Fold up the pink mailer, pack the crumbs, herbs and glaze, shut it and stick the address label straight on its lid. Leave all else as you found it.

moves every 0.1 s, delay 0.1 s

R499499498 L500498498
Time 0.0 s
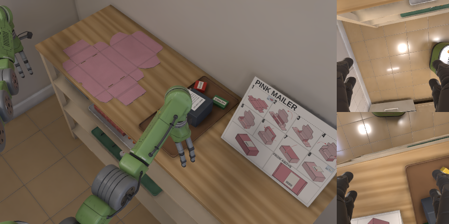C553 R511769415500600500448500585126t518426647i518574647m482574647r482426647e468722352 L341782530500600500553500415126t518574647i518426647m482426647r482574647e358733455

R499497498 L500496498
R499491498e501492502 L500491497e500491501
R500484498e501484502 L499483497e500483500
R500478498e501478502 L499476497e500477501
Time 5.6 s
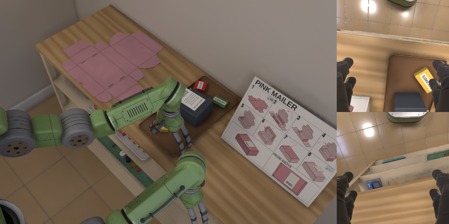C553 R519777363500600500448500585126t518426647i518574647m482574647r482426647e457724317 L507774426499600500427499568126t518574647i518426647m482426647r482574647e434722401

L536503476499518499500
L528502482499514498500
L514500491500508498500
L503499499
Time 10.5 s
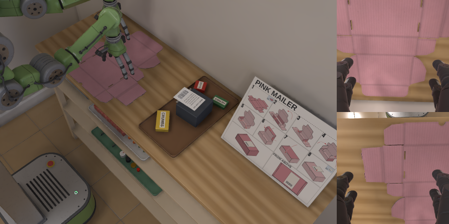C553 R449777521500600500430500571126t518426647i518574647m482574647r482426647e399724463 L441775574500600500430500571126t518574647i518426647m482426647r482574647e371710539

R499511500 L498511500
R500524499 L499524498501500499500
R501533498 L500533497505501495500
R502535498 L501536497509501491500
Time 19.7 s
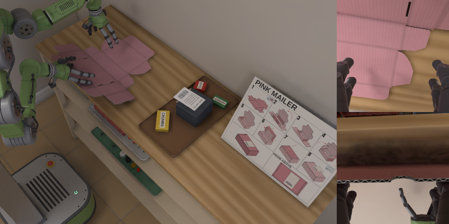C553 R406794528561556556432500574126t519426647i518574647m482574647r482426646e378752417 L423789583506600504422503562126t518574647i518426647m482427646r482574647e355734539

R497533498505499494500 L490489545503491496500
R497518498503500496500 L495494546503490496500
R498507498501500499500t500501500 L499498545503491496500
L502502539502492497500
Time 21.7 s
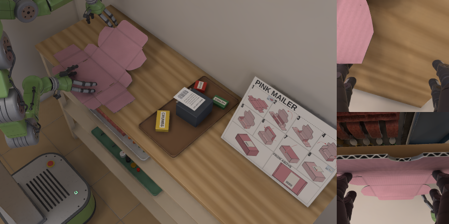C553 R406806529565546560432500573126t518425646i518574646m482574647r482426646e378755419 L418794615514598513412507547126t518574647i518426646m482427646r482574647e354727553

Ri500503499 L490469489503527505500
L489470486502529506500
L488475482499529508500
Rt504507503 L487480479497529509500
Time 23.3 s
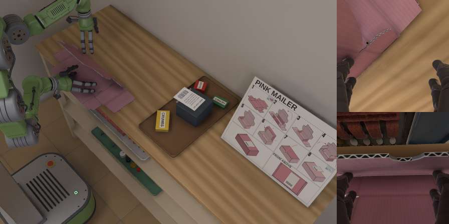C553 R406806529565546560432500573126t519426647i518574647m482574647r482426646e378755419 L410794578500600499504501600126t518574647i518427647m482427646r482574647e347739535

L499520497
L499516497i500502501
Rt503508502i500502499 L498515497i500505503
R500507498 L497512499503496500500i500508504
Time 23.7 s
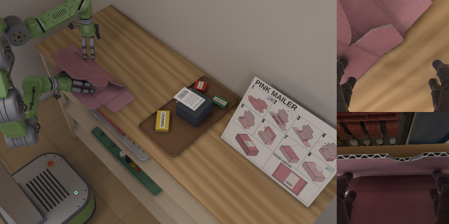C553 R405806529565546561432500573126t519426647i518574647m482574647r482426646e378755419 L410801577500600497505503600126t518574647i518419643m482427646r482574647e347740535

Ri500503498 L490502505504481500500i500509505
L483491513504466500500i500512505
L481486518505466499500i500513506
L481485518504473499500i500509504
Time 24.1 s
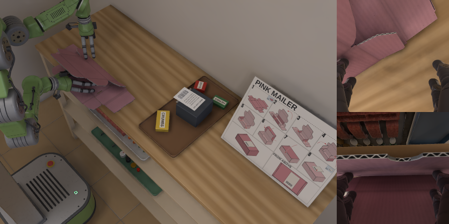C553 R405806529565546560432500574126t518427646i518574646m482574647r482426646e378755419 L406800579499600497480503598126t518574647i518423645m482427646r482574647e345741535

L480485517502477500500i500506502
Rt503506503 L478485518501476500500i500503501
L471486520501469500500i500501500
L463490521500463501500i500498499
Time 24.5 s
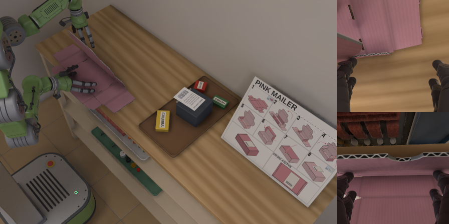C553 R406806529566546560432500574126t519427647i518574646m482574647r482426646e378755419 L397794587501600500444501583126t518574647i518432649m482427646r482574647e340743536

Rt503505502i500502500 L459493519500464501500i500497499
Ri500502500 L461497514500470500500i500496499
Rt503505501 L476499507500482500500i500496499
L492500502i500497499
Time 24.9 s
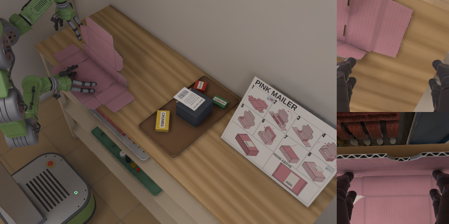C553 R405806529565546560432500574126t519427647i518574647m482574647r482426646e378755419 L381791594501600500410501544126t518574647i518429648m482427646r482574647e332745537

hold
Li500499499
L500500500
hold
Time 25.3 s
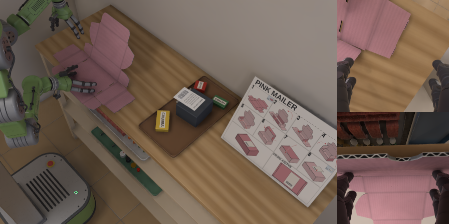C553 R405806529565546560432500573126t519427647i518574647m482574647r482426646e378755419 L379791595500600500408500539126t518574647i518426647m482427646r482574647e331745537

R498499495496500504500 L496502491500501500500
R494485491492500509500 L490505474500504500500
R483480483490500512500t502502501 L497508462500508500500
R470488472490500511500t499497499i500499500 L517508459500511500500
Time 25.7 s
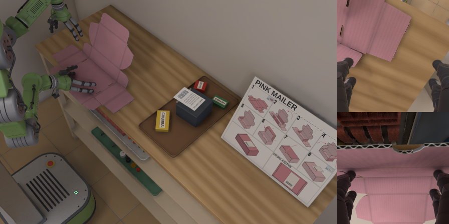C553 R404804527562553557432501573126t521431648i518576646m482574647r482426646e379753417 L377792590500600500409500542126t518574647i518426647m482427646r482574647e328748532

R463500465491500511500t498495498 L533508461500513500500
R463509465491500511500t498496499 L540509464500513500500
R470522472492500509500i500499500 L542510465500512500500
R480537483t499499500 L542510466500512500500
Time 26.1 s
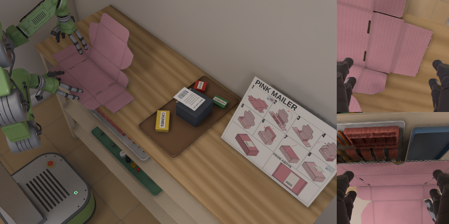C553 R390803513552570549432500573126t519427647i518575646m482574647r482426646e384750412 L389796573500600500418500558126t518574647i518426647m482427646r482574647e330750526

R494541495498500502500 L539514469499512499500
R507532508 L534522472499511499500
R511520511 L525527478500508499500
L514529488
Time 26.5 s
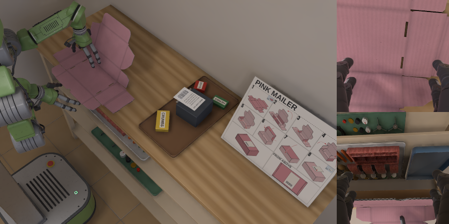C553 R387818511549574545432500574126t519426647i518574646m482574647r482426646e384752414 L406803560499600500430499571126t518574647i518426647m482427646r482574647e339749524

R501496501 L506522495
R500486500 L501510499
R502480502
R506476506 Lm500499500r500498500
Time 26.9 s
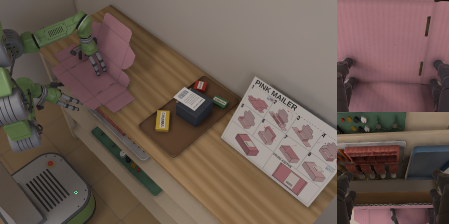C553 R388818512549574546432500573126t518426647i518574646m482574647r482426646e383752414 L411810557501600500432500573126t518575646i518426646m482427646r482576646e341749523

R509475509
R512474512 Lt500498501r500498500
R514476514r500501501 Lt500497501
R515481516 Lr500497501
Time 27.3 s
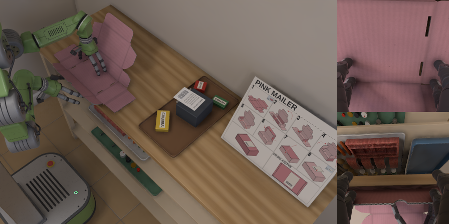C553 R392808515549574546432500573126t518426647i518574646m482574647r482425646e381751413 L411809557501600500432500573126t519576646i518426646m482426646r482575646e342748523

R517486517
R518491518 Lt500496502i500500501m500500501
R519496519
R519501519r500501500
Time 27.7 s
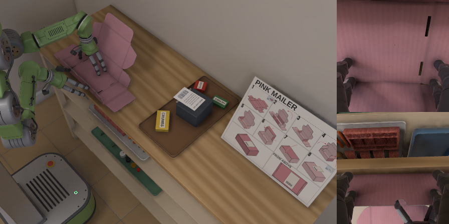C553 R398802521549575545432500573126t518426647i518574646m482574647r482426647e377751417 L411810557500600500432500573126t519575646i518426646m482425646r482574646e342748523

R519503517 Lr500497502
R519501517m500499500r500502500 Li500501500m500501500
R518501517 Lt500496501
R515504514
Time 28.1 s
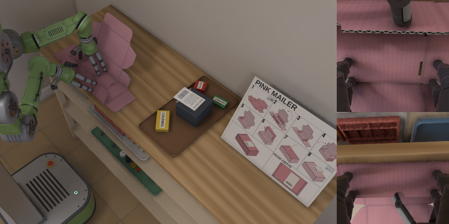C553 R406803528549574546432500573126t518426647i518574646m482575646r482426646e375753423 L411810557501600500432500573126t519575647i518425647m482425647r482574647e342749523

R512506511 Lm500502500
R510508509m500498501 Lt500496502i500502501
R503501502t500501500i500499501m500497501 Lm500502501
R493487491r500501501
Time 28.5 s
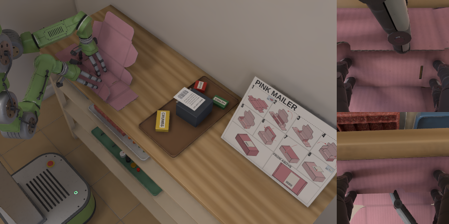C553 R410803532548574547431499572126t518425647i518575646m482575646r482426646e374753427 L411810557501600501432500573126t518574646i518425646m482426646r482575647e342749523

R488477478499504503500 Li500503501
R489474465498508509500
R495478457496512514500r500499500 Li500504501
R503483454495516516500m500501500 Lr500496501
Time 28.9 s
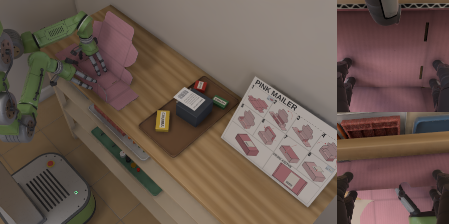C553 R406795523546578543435496576126t518426647i518574647m482573647r482427647e375751419 L411810557500600501432500573126t518574647i518425646m482425646r482574647e342749523

R511490454494518515500e488486486 Lt501496501i500504502m500502501e497503500
R517495455493518513500
R521498455493519512500
R523498455492519512500 Li500505502
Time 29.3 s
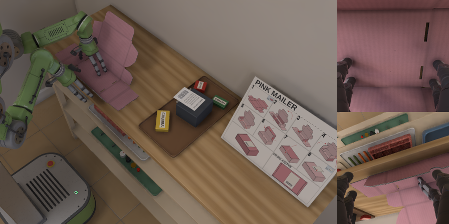C553 R410790503536590526457491590126t518426647i518574647m482574646r482426647e369745413 L411810557501600501432500573126t518574646i518425646m482426647r482574646e342749523

R523500455492519511500
R521503455493519510500e484498512 Lt501495502
R518506455495517509500e483500511 Li500505502
R515508457498514506500e480500508 Lm500502501
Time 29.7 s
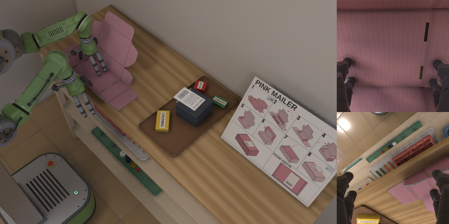C553 R420790483525597509485495599126t518426647i518574647m482574646r482426647e361744416 L411810557501600501432500574126t518574646i518425646m482426647r482574646e342749523

R509508468499510503500e483503505 Le498502499
R504505484 Li500506502r500496502
hold
R500500500
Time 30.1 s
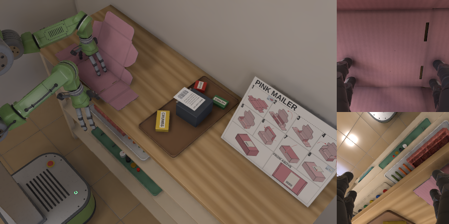C553 R424793470519598505499496600126t518426647i518574647m482574646r482426647e354744418 L411810557501600501432500574126t518574646i518425646m482426647r482574646e342749523

hold
R502505504 Lm500502500
R507513510500499500500
R511519513500498500500
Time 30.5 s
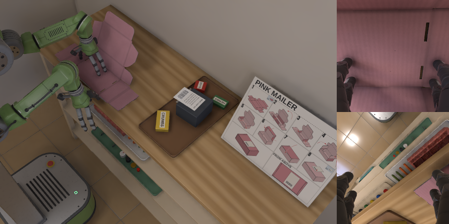C553 R425794470520598504499496600126t518426647i518574647m482574646r482426647e355745418 L411810557501600501432500574126t518574646i518425646m482426647r482574647e342749523

R512521514500498500500 Li500506503r500495502
R510519515500498500500 Lt500494502i500507503m500502501
R508517514
R510511515
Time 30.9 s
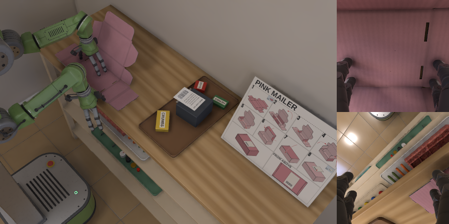C553 R430802476519598504497497600126t518426647i518574647m482574646r482426647e361749423 L411810557501600501432500574126t519574646i518425647m482426646r482574647e342749523

R516504518
R517499520 Lr500495501
R515497521i500501500
R510496523499500501500i500502499 Lt501494502
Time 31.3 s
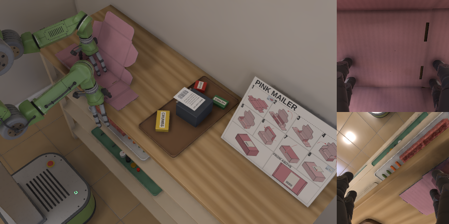C553 R435805484519598504496497600126t518426647i518573647m482574646r482426647e368751429 L411810557501600501432500573126t518574646i518425647m482426646r482574647e342749523

R505495524497500503500 Li500508502
R499495524495500505500 Lr500496502
R493495524495501506500i500503499 Lm500502502
R487496523494501507500i500503499 Li500508503
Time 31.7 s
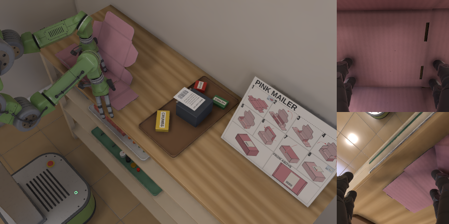C553 R438804494515599500496501600126t518426647i518572647m482574646r482426647e377751437 L411810557500600501432500574126t518574646i518426646m482426646r482574646e342749523

R481498522494500507500
R479500518494500507500i500503499
R480502513494500507500
R483503507495500505500i500503499 Lt500494503
